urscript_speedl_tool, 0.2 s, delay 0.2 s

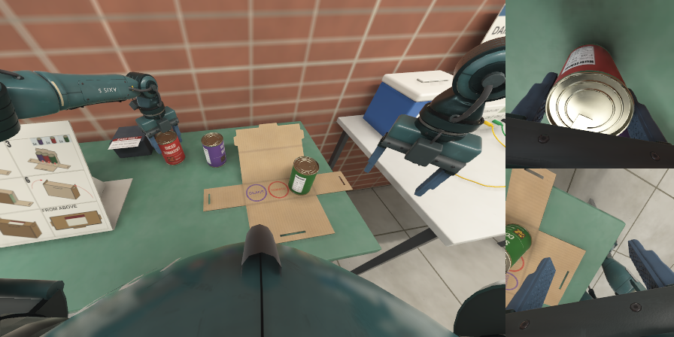R 301 287 233, 2 100 -1, 75 -2 -66, 87. L -306 411 490, 0 100 0, 65 0 76, 74. Base. Head 2 48. Camera 1287, 0 74 67, 100 0 0

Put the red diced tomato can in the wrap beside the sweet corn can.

speedl(in_tool([0.000, 0.000, 0.000, 0.00, 0.00, 0.00]), a=5) # right
rq_move(53) # right
speedl(in_tool([-0.192, -0.049, -0.062, 0.01, 0.00, -0.16]), a=5) # left
rq_move(116) # left
set_base([0.000, 0.000, 0.00])
set_head([0.00, 0.00])
